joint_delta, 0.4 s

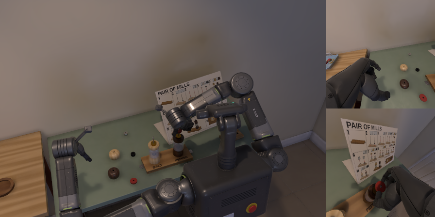R joints 136 1 -104 104 -81 99 -24, 419 24 175, 17 11 -98, 54 -84 0, 17, tips 18 24 107, 17 68 108, 6 45 63, -10 42 56, -22 42 51. L joints 108 101 -64 108 101 -83 34, 374 475 254, 11 -38 -92, -96 -29 1, 48, tips 15 -4 124, 15 -89 125, 7 -44 74, -10 -40 66, -22 -39 60. Torso joints 200. Base. Camera -531 452 1164, 73 -27 -63, -36 -93 -2

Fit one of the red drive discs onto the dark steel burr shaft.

R490496491507491492512485t499503498i501494498m500500500r499500501l501500500 L500500500500500500500499t500500500i500500500m500500500l501500499 B500500500
